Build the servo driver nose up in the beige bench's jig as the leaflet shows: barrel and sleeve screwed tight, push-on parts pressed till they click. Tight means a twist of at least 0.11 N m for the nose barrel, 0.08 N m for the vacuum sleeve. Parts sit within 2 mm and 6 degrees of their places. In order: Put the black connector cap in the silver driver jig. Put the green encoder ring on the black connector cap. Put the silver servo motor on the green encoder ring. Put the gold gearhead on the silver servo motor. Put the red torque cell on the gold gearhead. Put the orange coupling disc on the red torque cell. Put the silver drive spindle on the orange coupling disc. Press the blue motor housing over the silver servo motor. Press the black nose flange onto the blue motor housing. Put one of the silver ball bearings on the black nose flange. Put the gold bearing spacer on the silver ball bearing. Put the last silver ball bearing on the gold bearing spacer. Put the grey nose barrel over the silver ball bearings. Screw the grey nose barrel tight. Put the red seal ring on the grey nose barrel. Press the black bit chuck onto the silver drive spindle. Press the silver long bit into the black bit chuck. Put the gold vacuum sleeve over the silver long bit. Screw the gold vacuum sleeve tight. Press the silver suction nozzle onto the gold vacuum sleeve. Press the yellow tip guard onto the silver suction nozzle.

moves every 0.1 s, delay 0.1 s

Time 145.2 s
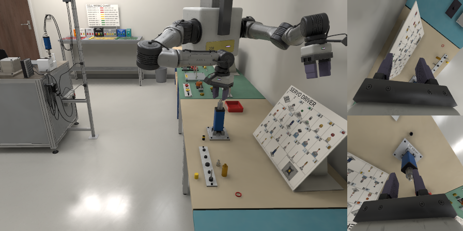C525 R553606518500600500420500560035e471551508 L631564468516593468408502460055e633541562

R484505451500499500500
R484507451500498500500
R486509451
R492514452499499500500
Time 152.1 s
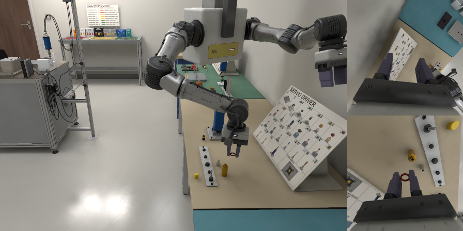C525 R558634457500600499403500523020e483562482 L632564445516593468408502460055e633541538

R500473547501488500500
R500473547501488500500
R500473547501488501500
R500473547501488501500e497489499
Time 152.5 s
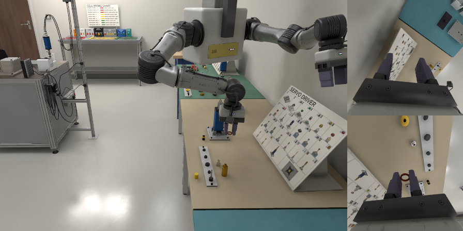C525 R558622478500600499400500505020e477558483 L631564445516593468408502460055e633541538

R500473547501488500500
R500474545501489500500
R500476541500490500500
R501481533500491500500
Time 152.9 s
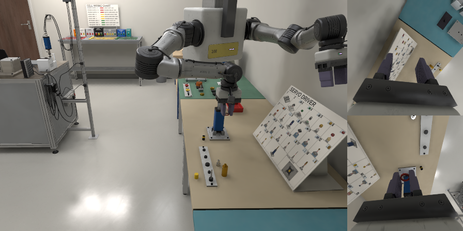C525 R557610497500600499401500488020e477554482 L631564445516593468408502460055e633541538

R501487522501494500500
R501493511501497501500
R500498504
hold
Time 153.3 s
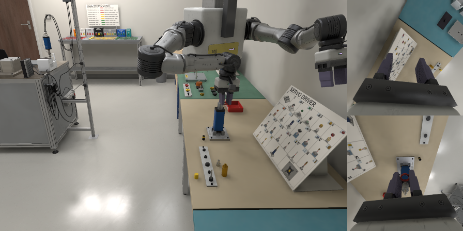C525 R557605506500600500402500481020e479553481 L631564445516593468408502460055e633541538

hold
hold
B495503500
B484509500
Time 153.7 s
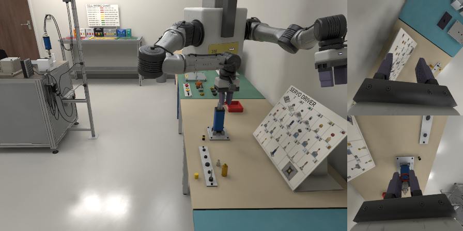C525 R557605506500600500402500481020e479553482 L632564445516593467408501460055e633541539

B471517500
B462522500
B460523501
B466520501
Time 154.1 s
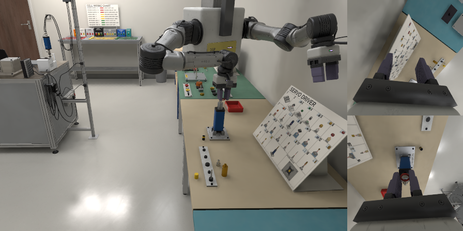C525 R557605524500600500402500481020e479553499 L631564463516593468408502460055e633541556

B478513500
hold
hold
hold
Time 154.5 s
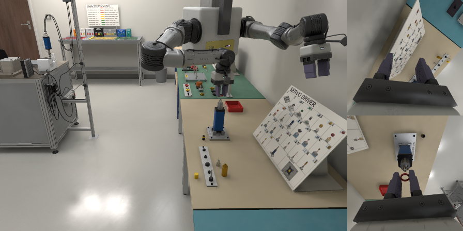C525 R557605530500600500402500481020e479553506 L631564469516593468408502460055e633541563

hold
hold
hold
hold
